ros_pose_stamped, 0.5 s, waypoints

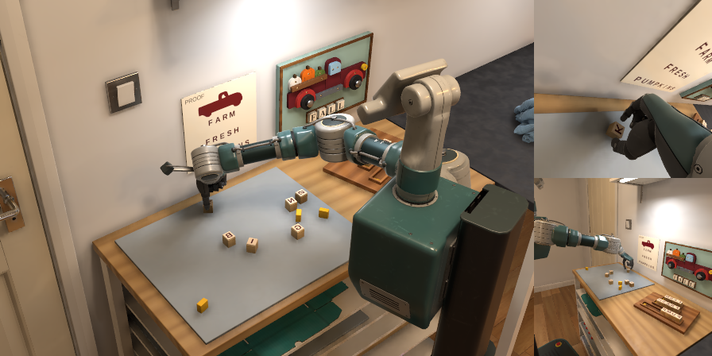R 693 -135 49, -1 -1 -100, 63 -78 0, 22, tips 15 21 124, 15 72 126, 6 44 74, -10 40 66, -21 39 59. Base. Camera -325 937 1220, 48 -64 -60, -80 -61 0
pose: {position: {x: 0.6925, y: -0.1352, z: 0.0488}, orientation: {x: 0.942, y: 0.335, z: -0.005, w: 0.003}}
gripper: {position: 0.0215}
thumb: {thumb_x: 0.0153, thumb_y: 0.0214, thumb_z: 0.1242}
index: {index_x: 0.0153, index_y: 0.0722, index_z: 0.1257}
middle: {middle_x: 0.0062, middle_y: 0.0437, middle_z: 0.0738}
ring: {ring_x: -0.0101, ring_y: 0.0402, ring_z: 0.0657}
little: {little_x: -0.0212, little_y: 0.0393, little_z: 0.0592}
base: {forward: 0.0000, left: 0.0000, turn_left: 0.000}

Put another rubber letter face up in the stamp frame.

pose: {position: {x: 0.6920, y: -0.1359, z: 0.0358}, orientation: {x: 0.944, y: 0.331, z: -0.006, w: 0.003}}
gripper: {position: 0.0090}
thumb: {thumb_x: 0.0154, thumb_y: 0.0290, thumb_z: 0.1242}
index: {index_x: 0.0155, index_y: 0.0606, index_z: 0.1258}
middle: {middle_x: 0.0062, middle_y: 0.0439, middle_z: 0.0741}
ring: {ring_x: -0.0102, ring_y: 0.0402, ring_z: 0.0658}
little: {little_x: -0.0207, little_y: 0.0389, little_z: 0.0585}
base: {forward: 0.0001, left: -0.0009, turn_left: 0.000}
